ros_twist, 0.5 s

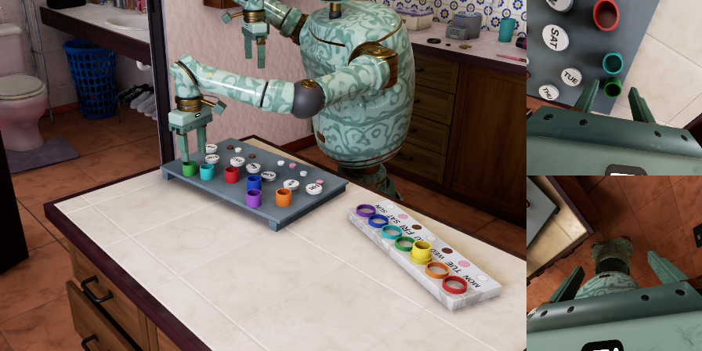R 355 -97 224, 0 0 -100, 0 -100 0, 110. L 647 261 100, -1 0 -100, 83 55 -1, 52. Base. Camera 931 1592 701, -30 -84 -44, -94 34 -1

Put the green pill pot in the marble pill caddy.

right_twist: {linear: {x: 0.000, y: 0.000, z: 0.000}, angular: {x: 0.00, y: 0.00, z: 0.00}}
right_gripper: {position: 0.110}
left_twist: {linear: {x: 0.014, y: -0.021, z: -0.002}, angular: {x: 0.00, y: 0.00, z: 0.00}}
left_gripper: {position: 0.052}
cmd_vel: {linear: {x: 0.000, y: 0.000}, angular: {z: 0.000}}
